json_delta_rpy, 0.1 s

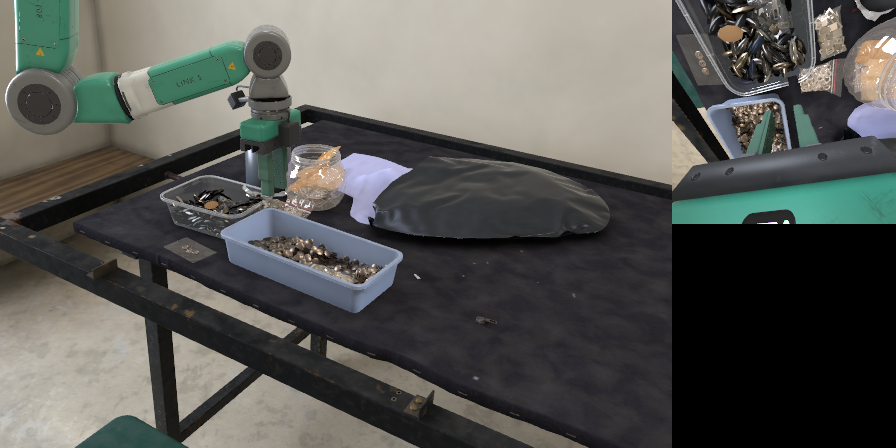R 165 -237 97, 1 -5 -100, 100 5 1, 28. Base. Camera -654 -861 528, 77 47 -44, 54 -84 4

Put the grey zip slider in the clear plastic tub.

{"arm": {"position": {"x": -2.3, "y": -23.3, "z": -0.4}, "rotation": {"roll": -0.4, "pitch": 0.0, "yaw": 0.6}}}
